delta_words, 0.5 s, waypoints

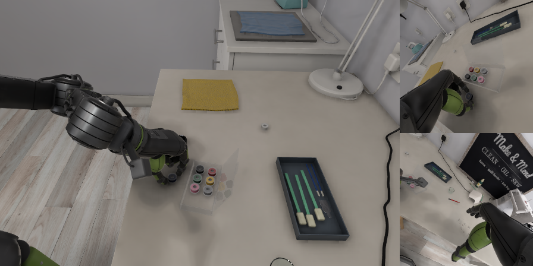R -145 250 66, 0 100 0, 100 0 -1, 96, tips 15 -12 123, 21 106 124, 4 106 125, -13 107 122, -28 104 102. L -52 449 368, 5 100 3, -80 5 -60, 11, tips 15 -28 124, 15 -64 126, 6 -44 74, -10 -40 66, -21 -39 60. Camera 465, 1 66 75, 100 -2 0

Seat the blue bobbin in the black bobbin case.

R right 0 tipaway 0 L right 0 tipaway 0 close 11t501494499i501508499m500500498r500500498l500500498
